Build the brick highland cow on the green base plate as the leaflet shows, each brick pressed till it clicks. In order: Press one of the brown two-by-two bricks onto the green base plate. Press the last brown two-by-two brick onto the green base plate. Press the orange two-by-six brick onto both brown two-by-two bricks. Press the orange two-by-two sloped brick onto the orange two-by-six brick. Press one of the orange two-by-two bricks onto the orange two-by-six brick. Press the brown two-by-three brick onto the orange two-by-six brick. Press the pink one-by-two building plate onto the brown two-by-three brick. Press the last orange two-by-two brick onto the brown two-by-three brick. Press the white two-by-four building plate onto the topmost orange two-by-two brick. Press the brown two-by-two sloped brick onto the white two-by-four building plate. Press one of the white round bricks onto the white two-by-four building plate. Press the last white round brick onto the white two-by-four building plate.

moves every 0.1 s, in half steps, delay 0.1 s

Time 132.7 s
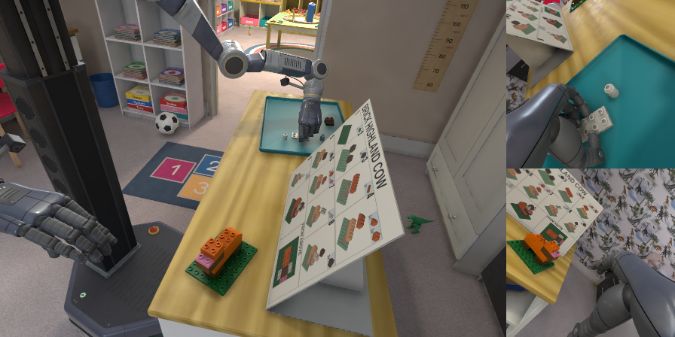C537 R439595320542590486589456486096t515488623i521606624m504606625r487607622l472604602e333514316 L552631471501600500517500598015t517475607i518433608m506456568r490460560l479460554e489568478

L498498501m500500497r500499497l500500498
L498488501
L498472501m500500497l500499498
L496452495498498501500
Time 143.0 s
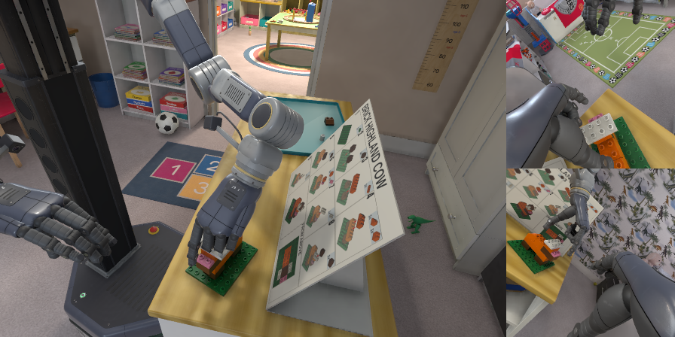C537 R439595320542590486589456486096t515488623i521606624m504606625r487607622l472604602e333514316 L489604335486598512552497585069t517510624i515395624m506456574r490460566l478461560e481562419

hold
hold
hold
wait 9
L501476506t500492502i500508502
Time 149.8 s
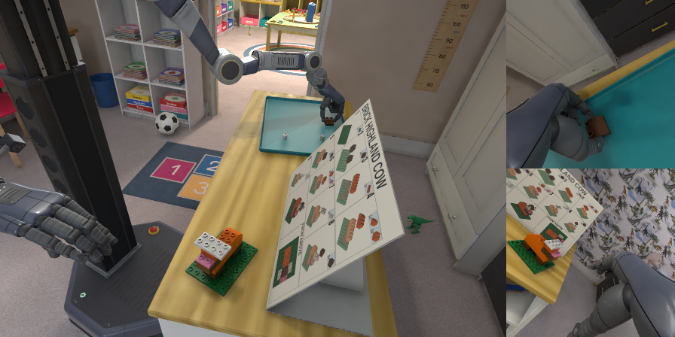C537 R439595320542590486589456486096t515488623i521606624m504606625r487607622l472604602e333514316 L583625500500600500400500498016t515476624i516433625m506456574r490460566l479461559e484572475

L497498499m500500497r500500497
Lm500500497r500500497l501499498
Lm500500497l501500498
Lm500500497r500500497l500500498
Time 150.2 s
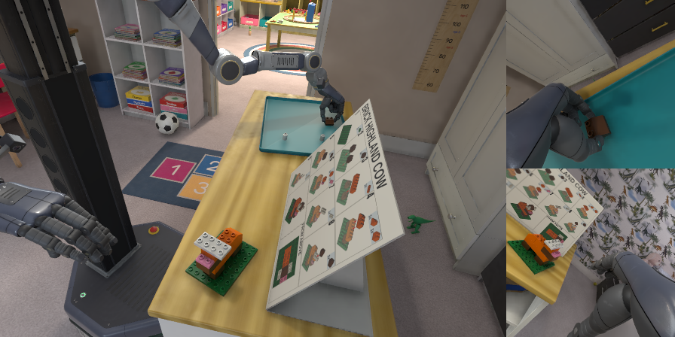C537 R439595320542590486589456486096t515488623i521606624m504606625r487607622l472604602e333514316 L583625500500600500400500498014t515474624i517433625m506456570r490460562l479460556e484572475

Lm500500497r500500497l500500498
L498494501
L498478501m500500497r500499497l500499498
L497460499
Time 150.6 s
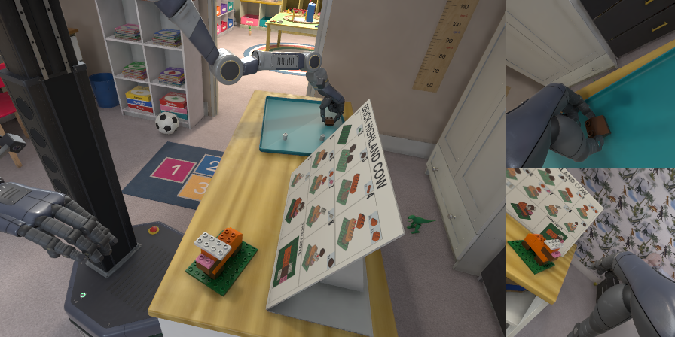C537 R439595320542590486589456486096t515488623i521606624m504606625r487607622l472604602e333514316 L583624500500600500400500498014t515474624i517433625m506456567r490460559l479460554e484572475

L491444489i501519494m500500497l500499498
L482434473500502500500
L469440448500506500500m500499498r500499499l500499499
L457456425498508501500
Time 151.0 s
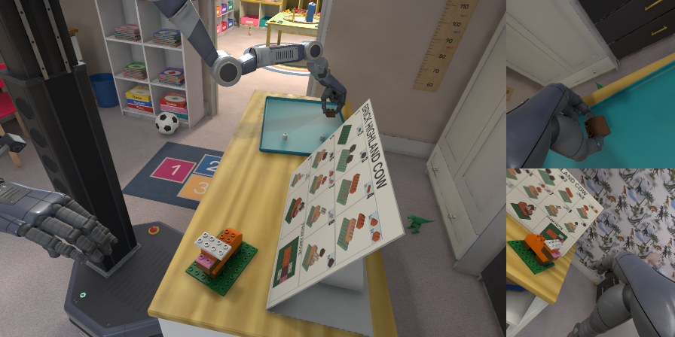C537 R439595320542590486589456486096t515488623i521606624m504606625r487607622l472604602e333514316 L580612496501600500400501499014t515474624i515434625m506456563r490459557l478459552e481575472

L449474413498508501500
L446484410501508502500r499499499
L447490407501510502500
L447492407498510501500
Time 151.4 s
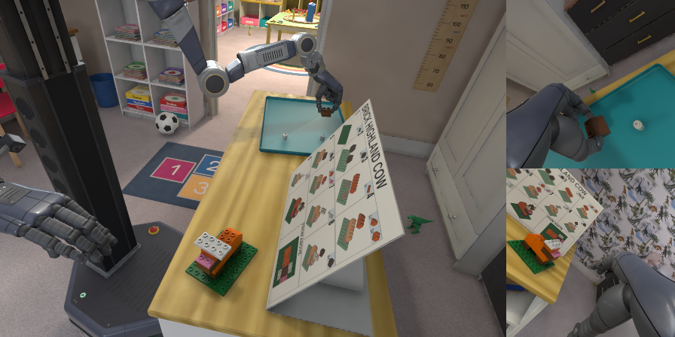C537 R439595320542590486589456486096t515488623i521606624m504606625r487607622l472604602e333514316 L569606477501600501400500505015t515474624i515434625m506455563r490458556l478458551e471582465

L445492408498510501500
L445490408500508500500
L448490409500508500500
L448490409499510503500
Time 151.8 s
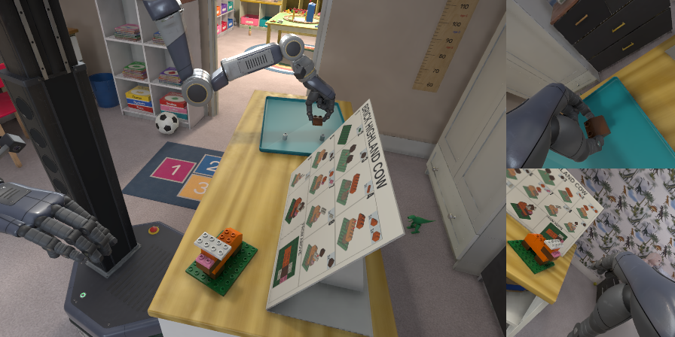C537 R439595320542590486589456486096t515488623i521606624m504606625r487607622l472604602e333514316 L558604456501600501401501512015t515474624i515434625m506455563r490458556l478458551e461586461

L448490409499510503500
L446490410500508500500
L446492410500508500500
L446492410500508500500
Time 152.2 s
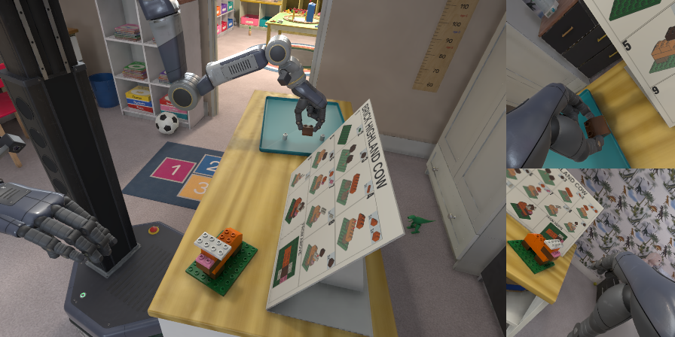C537 R439595320542590486589456486096t515488623i521606624m504606625r487607622l472604602e333514316 L546602435501600501402501518015t515474624i515434625m506455563r490458556l478458551e454588458

L448490409500510500500
L448490409498510501500
L449490411499508503500
L449490411500508500500
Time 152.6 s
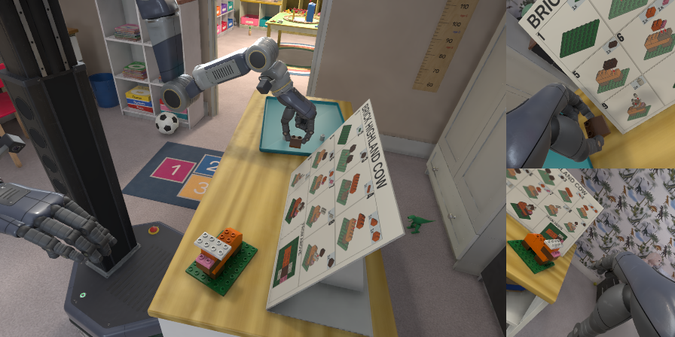C537 R439595320542590486589456486096t515488623i521606624m504606625r487607622l472604602e333514316 L534600415501600501403500525015t515474624i515434625m506455563r490458556l478458551e452588457

L449490411500510500500
L446490410498510501500
L446490410498508501500
L447490412500508500500e532490478
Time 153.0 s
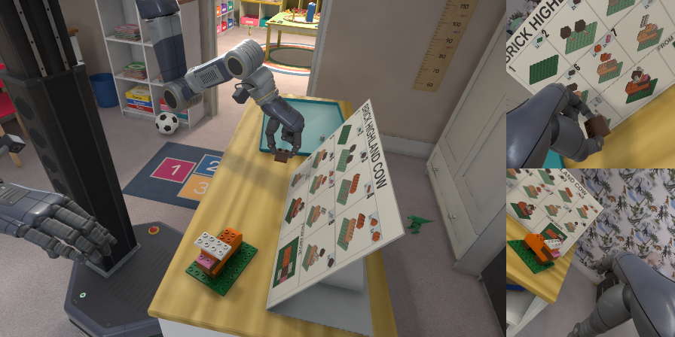C537 R439595320542590486589456486096t515488623i521606624m504606625r487607622l472604602e333514316 L523598394501600501405500532015t515474624i515434625m506455563r490458556l478458551e455587453

L449490411500508500500
L449490411500510500500
L447490412501510502500
L447490412498508501500
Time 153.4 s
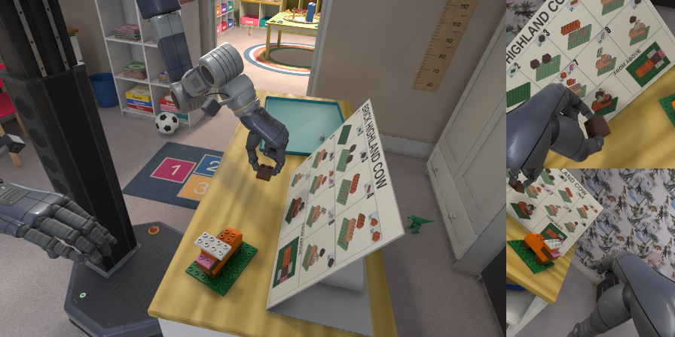C537 R439595320542590486589456486096t515488623i521606624m504606625r487607622l472604602e333514316 L511596374501600502408500538015t515474624i515434625m506455563r490458556l478458551e463584445

L447488412498508501500
L446488410498510501500
L449490411500510500500
L449494413500508500500
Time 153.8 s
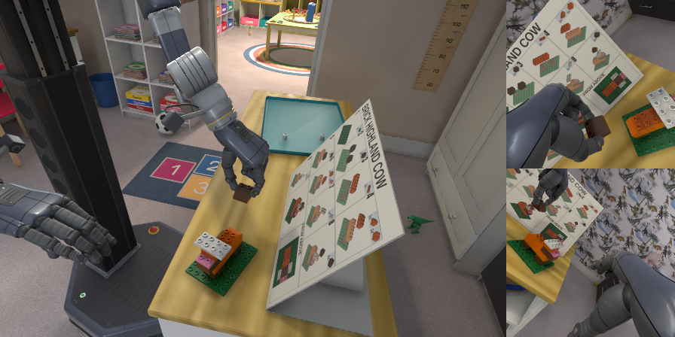C537 R439595320542590486589456486096t515488623i521606624m504606625r487607622l472604602e333514316 L499594353501600501410500544015t515474624i515434625m506455563r490458556l478458551e467579432

L453504422498508501500
L460516437498506501500
L474528459500504500500
L488532481t501480494r500499500
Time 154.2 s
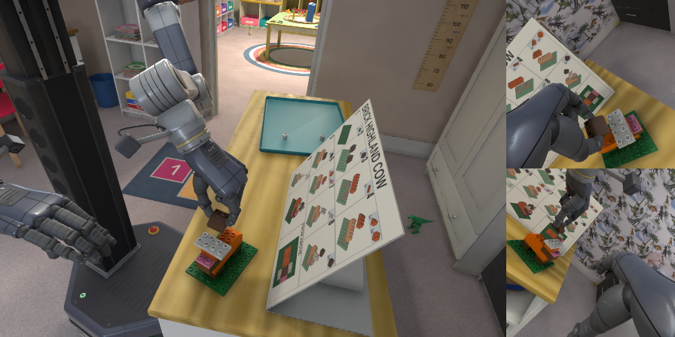C537 R439595320542590486589456486096t515488623i521606624m504606625r487607622l472604602e333514316 L490596337500600502412499548015t515474624i515434625m506455563r490458556l478458551e466574422

L496520495
hold
hold
hold
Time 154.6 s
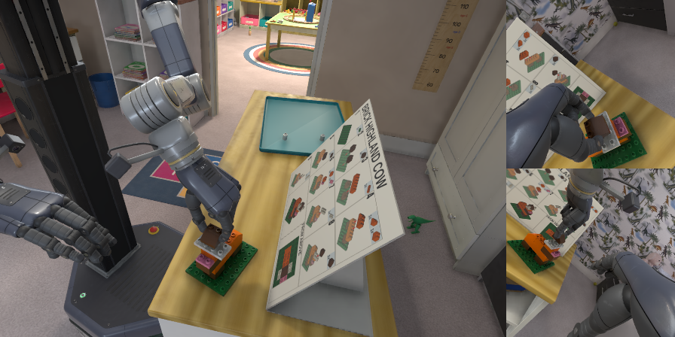C537 R439595320542590486589456486096t515488623i521606624m504606625r487607622l472604602e333514316 L489600335500600502413499549015t515474624i515433625m506455563r490457556l478458551e466574422

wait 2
L500500504
hold
L500498504
hold
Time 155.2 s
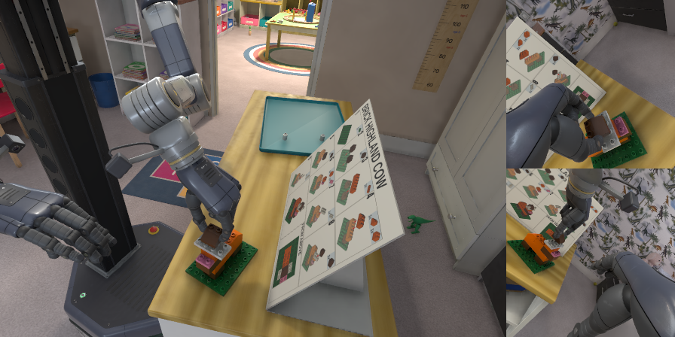C537 R439595320542590486589456486096t515488623i521606624m504606625r487607622l472604602e333514316 L489600336500600502413500549015t515474624i515433625m506455563r490457556l478458551e466575423

hold
L498506501496506500500
L498514501494512501500
L499512503496508500500
L501506502
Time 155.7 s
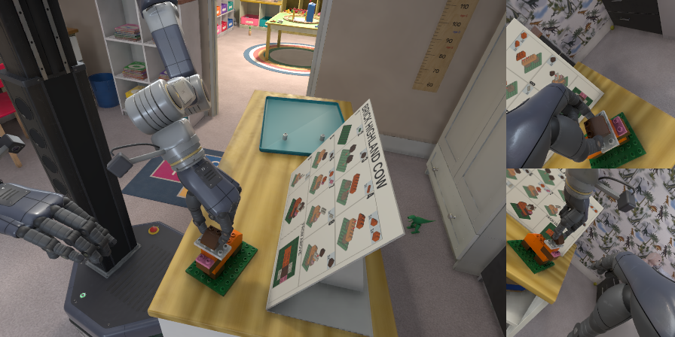C537 R439595320542590486589456486096t515488623i521606624m504606625r487607622l472604602e333514316 L489602335500600499415501553015t515474624i515433625m506455563r490457556l478458551e465576425

L501504502
L499504503
hold
hold
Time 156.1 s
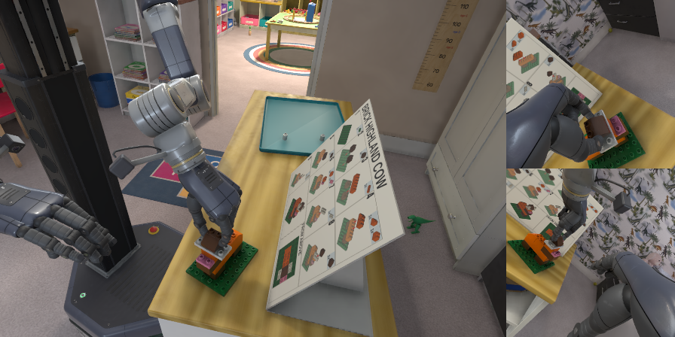C537 R439595320542590486589456486096t515488623i521606624m504606625r487607622l472604602e333514316 L489603335501600499415501553015t515474624i515433625m506455563r490457556l478458551e465576426

L499506503t501477493i504523492
L499512503t502470489i505530488
L499518503t503469488i506531487
L499522503
L500522504
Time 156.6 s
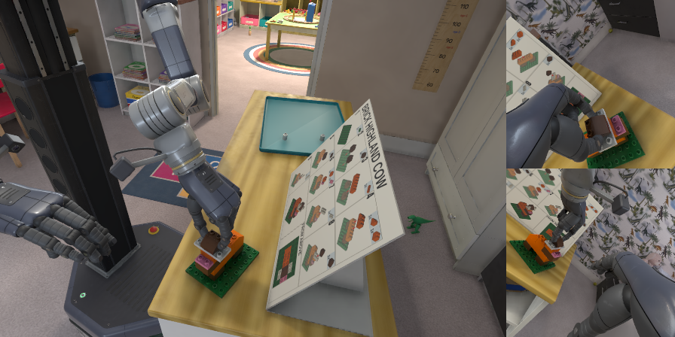C537 R439595320542590486589456486096t515488623i521606624m504606625r487607622l472604602e333514316 L489604335501600498415502553014t514473624i517433625m506455563r490457556l478458551e465577426

L501528508
L501528508
hold
hold
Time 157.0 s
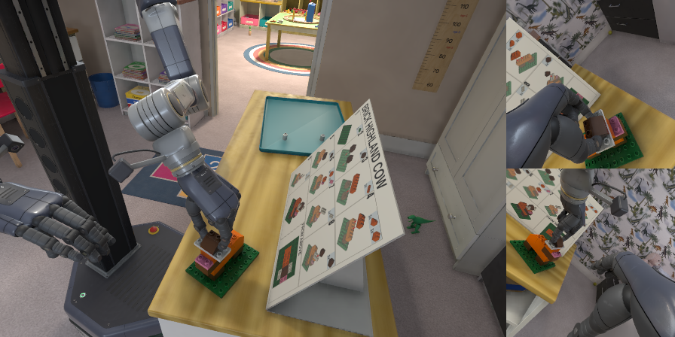C537 R439595320542590486589456486096t515488623i521606624m504606625r487607622l472604602e333514316 L489605334501600497416503554014t513473623i515434625m506455563r490457556l478458551e465577426

L501518508t504477493i504524492
L501510508t501492498i501508498
L501506508t500501500i500499500
L501502508t500502500i500498500
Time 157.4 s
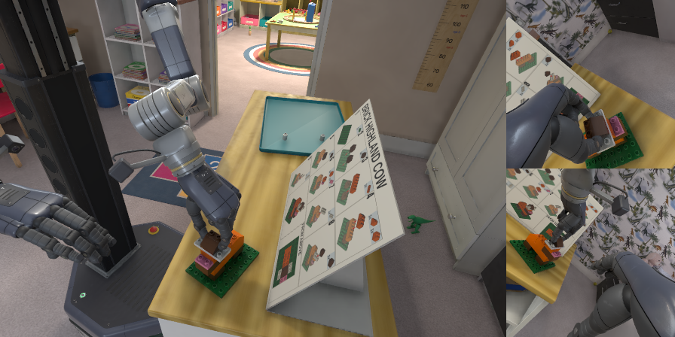C537 R439595320542590486589456486096t515488623i521606624m504606625r487607622l472604602e333514316 L489604335501600498416502554016t513475623i515433625m506455563r490457556l478458551e465577426

Lt500503500i500497500
Lt500504500i500496500
Lt501507501i500493500m500501505r500502503l501502502
Li500492500m500501506r500503504l501502503
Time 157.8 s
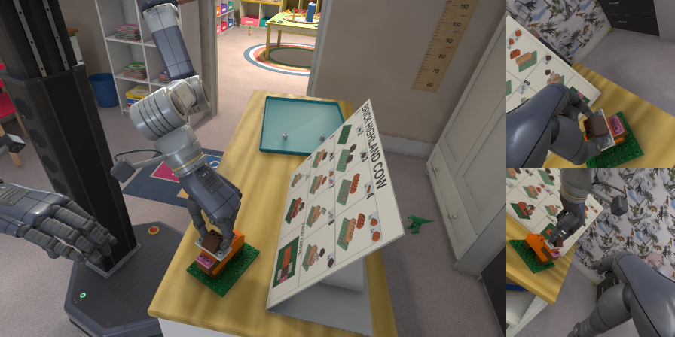C537 R439595320542590486589456486096t515488623i521606624m504606625r487607622l472604602e333514316 L489605335501600499415501553022t513479623i515429625m506455563r490457557l478459552e465577426

Lt501503501i500492500m500500506r500502506l501502506
L499494503t501501500i500496500m500500506l500501505
L499474503t501500500i500501500m500500505
L501452508m500501504r500500502l500500502
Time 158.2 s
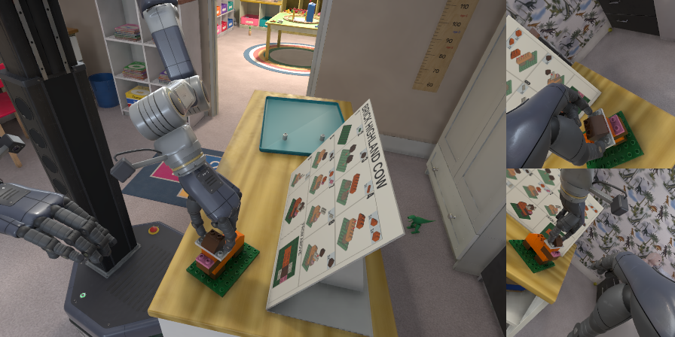C537 R439595320542590486589456486096t515488623i521606624m504606625r487607622l472604602e333514316 L489603335501600499415501553028t514482624i515422625m506456572r490459563l478461557e465576426

L508442529500494500500r500500502l501500502
L520446557500488500500m500500501r500500502e513504516
L529470583500482500500m500500501r500500502
L534496599500478500500t500496500i500504500
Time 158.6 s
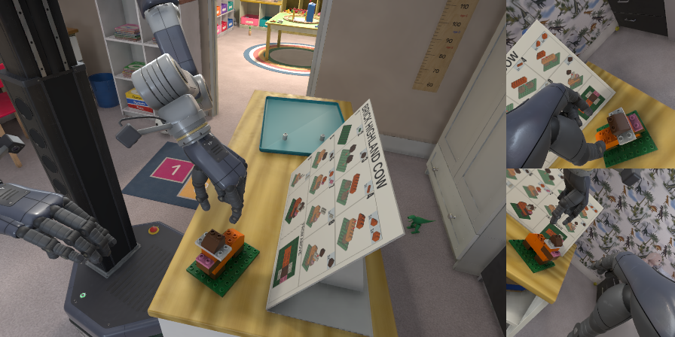C537 R439595320542590486589456486096t515488623i521606624m504606625r487607622l472604602e333514316 L493592346501600498411501546027t515482624i515424625m506456574r490460565l479461559e466578430

L536510604500478500500t500495500i500505500
L536514604503478501500
L536516604503476501500t500496500i500504500
L536518604500476500500t500497500i500504500
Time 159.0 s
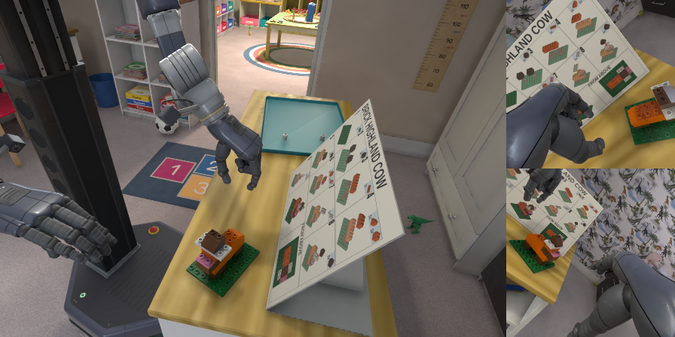C537 R439595320542590486589456486096t515488623i521606624m504606625r487607622l472604602e333514316 L501595369500600499405501530020t515478624i515428625m506457574r490460566l479461559e461585443

L536518604500478500500t501494499i501507499m500500499
L536516604502478499500t500498500i500502500m499500500
L536516604502478499500t501493499i501507499m500500499
L535516602500478500500t501485496i502515496m500500497r500500497l500500498
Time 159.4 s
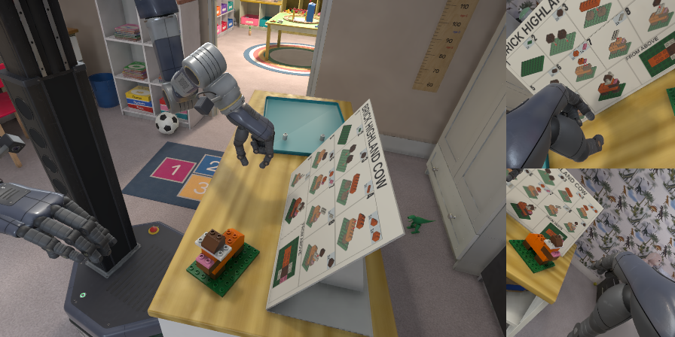C537 R439595320542590486589456486096t515488623i521606624m504606625r487607622l472604602e333514316 L510599392501600499401501513013t515473624i516433625m506457574r490460566l479461559e450589455

L537516602500476500500t500497500i500503500m500500501r500501500l500500499
L538516603502476499500t499506501i499494501r500500501l500500501
L536516604502478499500l500500501
L536516604500478500500
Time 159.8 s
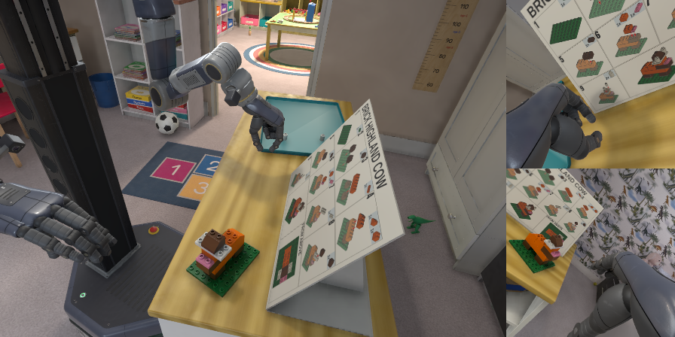C537 R439595320542590486589456486096t515488623i521606624m504606625r487607622l472604602e333514316 L518603415501600499400501495012t515472624i516434625m506457574r490460566l479461560e440590460

L535516602500478500500
L535516602502476499500
L536516604502476499500
L536516604500478500500
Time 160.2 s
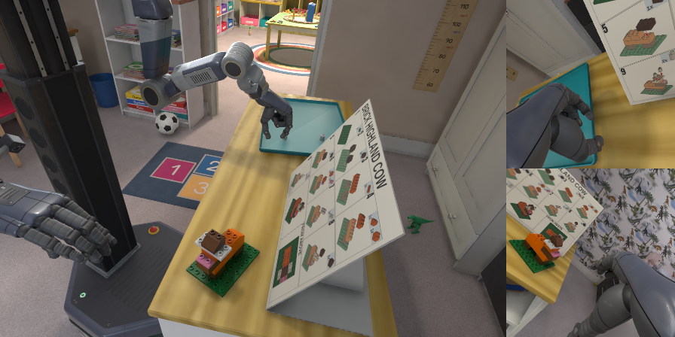C537 R439595320542590486589456486096t515488623i521606624m504606625r487607622l472604602e333514316 L526606437500600500403500478015t515475624i515432625m506457575r490460566l478461559e436589461

L535516602500478500500
L535516601500478500500
L533520592502480499500
L528524580502482499500
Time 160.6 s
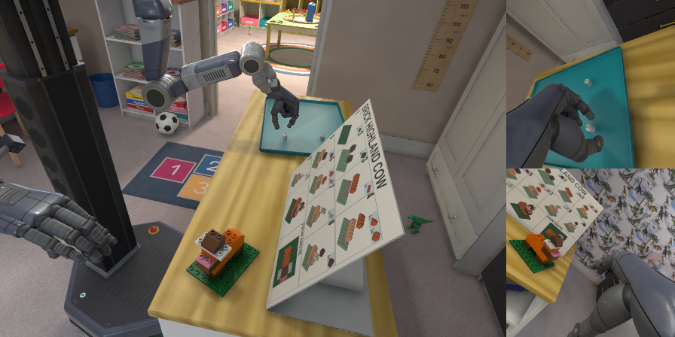C537 R439595320542590486589456486096t515488623i521606624m504606625r487607622l472604602e333514316 L534611459500600500407500462015t515475624i515432625m506457575r490460566l478461559e438590459

L518526557499486498500
L511528535499492498500
L503518516
L500506504
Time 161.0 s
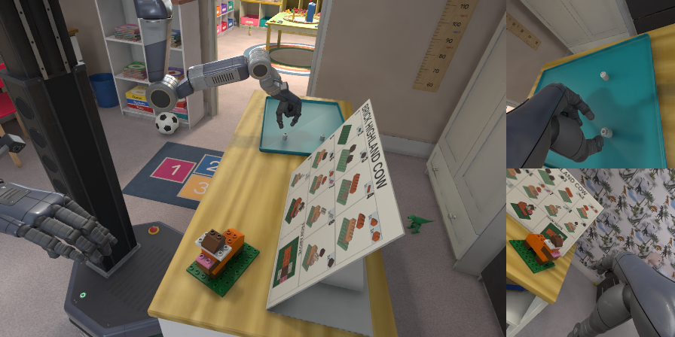C537 R439595320542590486589456486096t515488623i521606624m504606625r487607622l472604602e333514316 L537616468500600499410500456015t515475624i515432625m506457575r490460566l478461559e439590459

L498500501
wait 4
L498500501
hold
hold
L498514501
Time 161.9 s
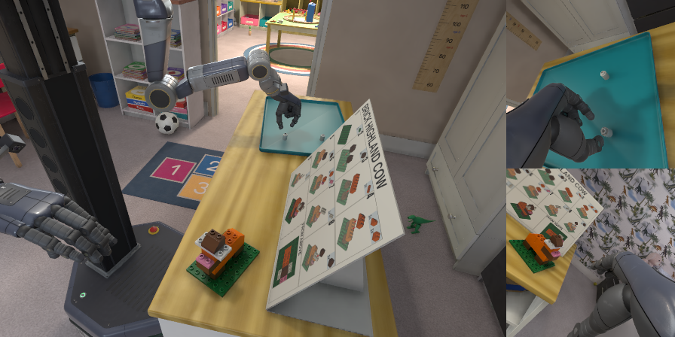C537 R439595320542590486589456486096t515488623i521606624m504606625r487607622l472604602e333514316 L537616467501600500410500456015t515475624i515432625m506457575r490460566l478461559e439590459

L496528502501498502500
L496534502
L498532501t501496500i500503500
L498526501t501495500
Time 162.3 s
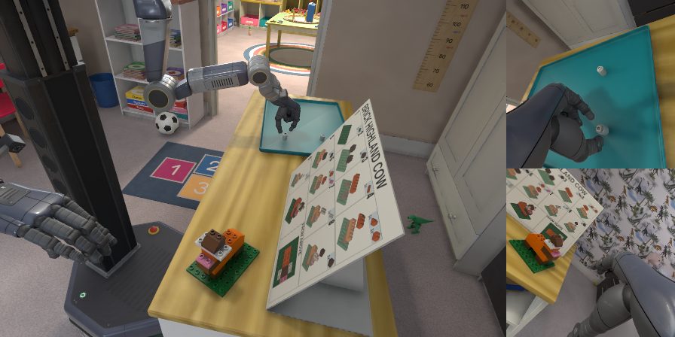C537 R439595320542590486589456486096t515488623i521606624m504606625r487607622l472604602e333514316 L537622467500600500411500455015t515475624i515432625m506457575r490460566l478461559e437589459

L498518501t500495500i499504500
Lt500496500i500504500
Lt500497500i500504500
L499500503t500497500i501504500
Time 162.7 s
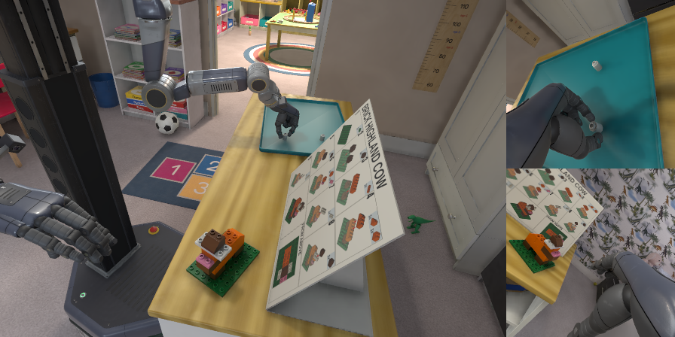C537 R439595320542590486589456486096t515488623i521606624m504606625r487607622l472604602e333514316 L537625467500600500411500455007t515469624i515437625m506457575r490460566l478461559e436589459

Lt500497500i501504500
Lt499497500i500504500
Lt500499500i500502500
L498488501t500494498i500506498m500500498r500500499l500500499
L498470501t501489496i502510496m500500497r500500497l501500497
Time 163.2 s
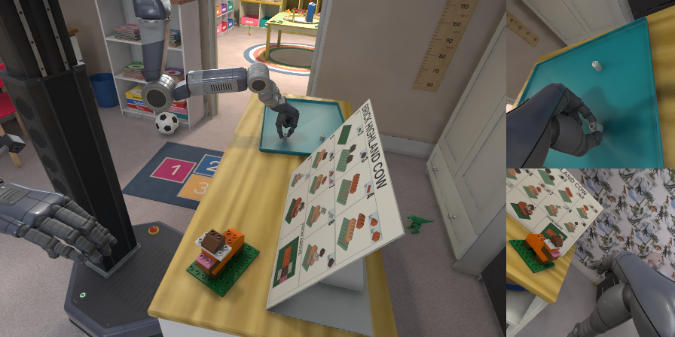C537 R439595320542590486589456486096t515488623i521606624m504606625r487607622l472604602e333514316 L537625467500600500411500455004t515468625i516439626m506457575r490460566l478461559e436589459

L498450494t501488496i502511496
L494434481t501487496i502512496m500500497r500500497
L488432457500502500500t501488497m500500497r500500497l501499497
L483442429m500500497
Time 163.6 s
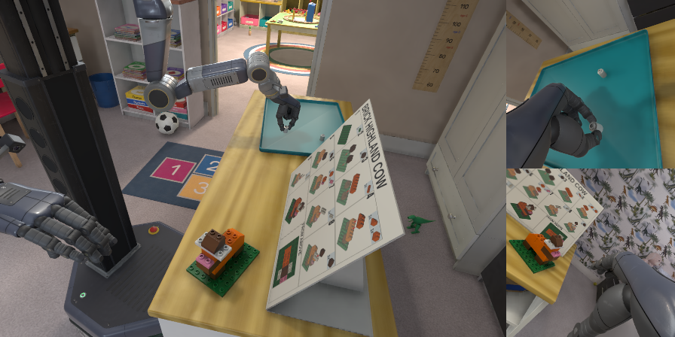C537 R439595320542590486589456486096t515488623i521606624m504606625r487607622l472604602e333514316 L536613464500600500411500455002t515466624i516441625m506457571r490460563l479461557e439590459

L478460409500502500500m500500497r500500497
L476474399m500500497r500500497l500500498
L475480397498502501500
L474484398498504501500m500500497r500499497l500500498
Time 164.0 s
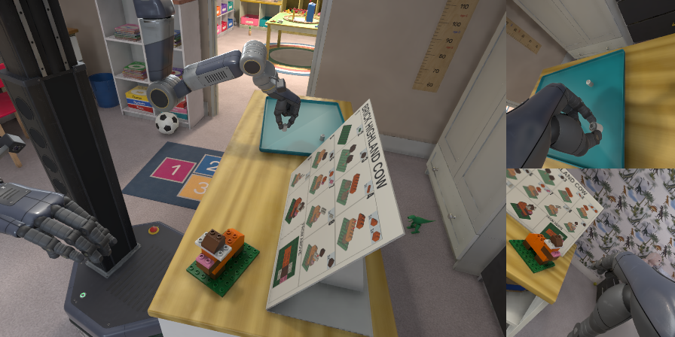C537 R439595320542590486589456486096t515488623i521606624m504606625r487607622l472604602e333514316 L531605443500600500410500457002t515466624i516440625m506456567r490460559l479460553e443589459

L474484398
L472484399500502500500
L469484398498504501500m500499498r500499499l500499499
L467484399e547490473
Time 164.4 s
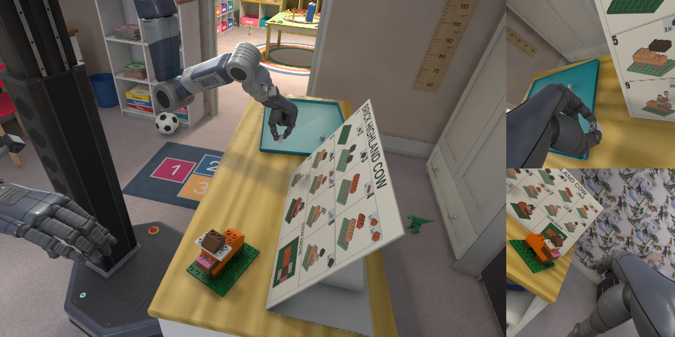C537 R439595320542590486589456486096t515488623i521606624m504606625r487607622l472604602e333514316 L525602420501600500409501459002t515466624i516440625m506456565r490459557l479460552e451589454

L466484401
L464484402500502500500m500499499r499499499l500499499
L462482401500504500500
L462482401499504503500
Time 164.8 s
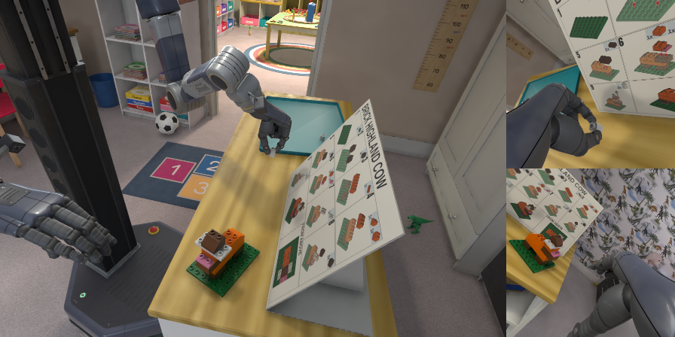C537 R439595320542590486589456486096t515488623i521606624m504606625r487607622l472604602e333514316 L517598397501600500408501460003t515466624i516440625m506455563r490458556l478459551e460585445

L464484400
L464484402498502501500
L463484403497504499500
L463482403
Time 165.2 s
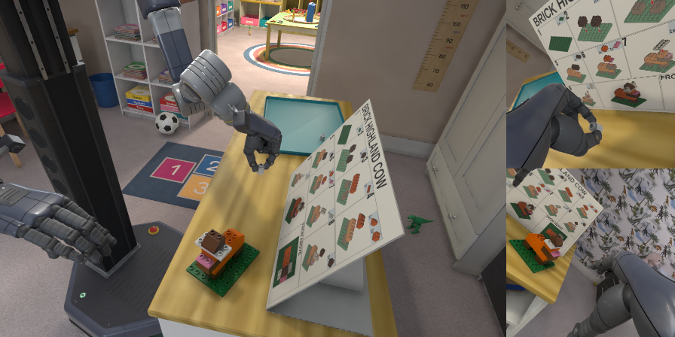C537 R439595320542590486589456486096t515488623i521606624m504606625r487607622l472604602e333514316 L509595375500600500408500462003t515466624i516440625m506454563r490458556l478458551e466578430

L463482403498502501500
L464482402498504501500
L464484400
L462484401
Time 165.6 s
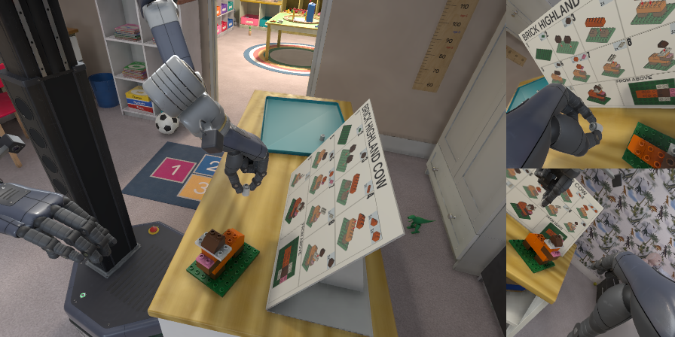C537 R439595320542590486589456486096t515488623i521606624m504606625r487607622l472604602e333514316 L501591352500600500407500464003t515466624i516440625m506454563r490458556l478458551e465567412

L463492409498502501500
L470506419498504501500
L478522440
L488534468
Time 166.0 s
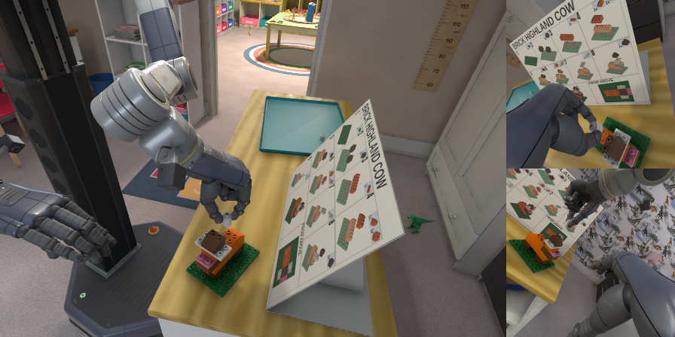C537 R439595320542590486589456486096t515488623i521606624m504606625r487607622l472604602e333514316 L494591332500600499406500466003t515466624i516440625m506454563r490458556l478458551e460555399

L496532491
hold
L500502504
hold
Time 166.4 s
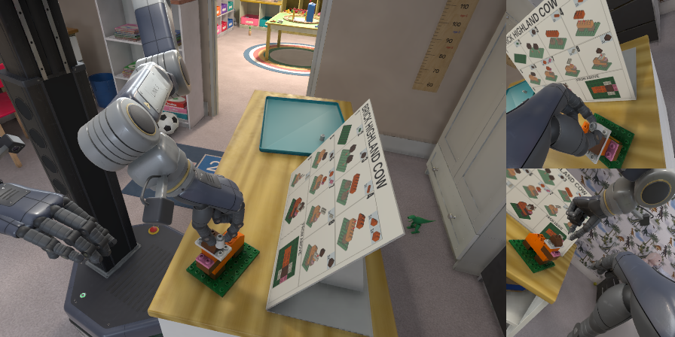C537 R439595320542590486589456486096t515488623i521606624m504606625r487607622l472604602e333514316 L493596329500600499406499466003t515466624i516440625m506454563r490458556l478458551e459554398

hold
hold
hold
L500498504
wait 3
L500514504502500499500
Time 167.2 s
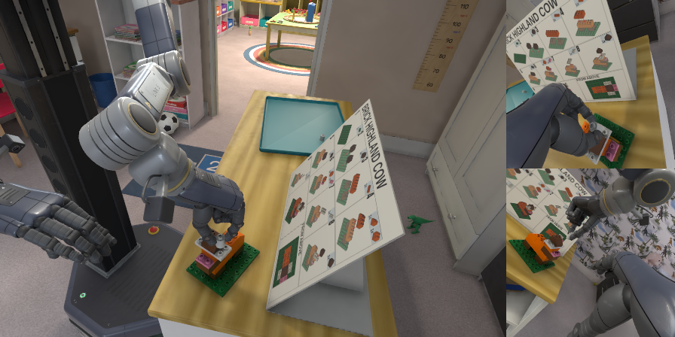C537 R439595320542590486589456486096t515488623i521606624m504606625r487607622l472604602e333514316 L493596329500600499406499466003t515466624i516440625m506454563r490458556l478458551e459554398

L501526506504500500500
L501524506
L500516504
L499508503
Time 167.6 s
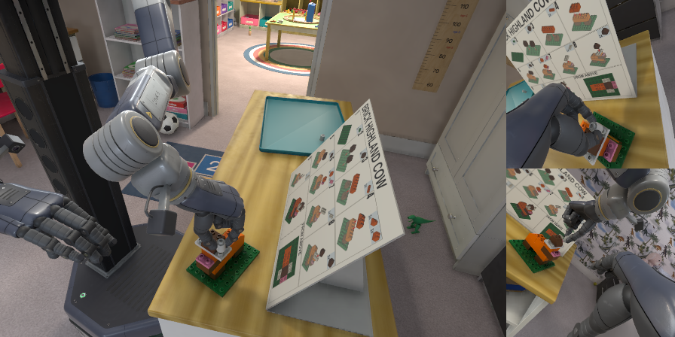C537 R439595320542590486589456486096t515488623i521606624m504606625r487607622l472604602e333514316 L493601330500600501406500466003t515466624i516440625m506454563r490458556l478458551e458555398

hold
hold
hold
L498500505499500498500
L496502506
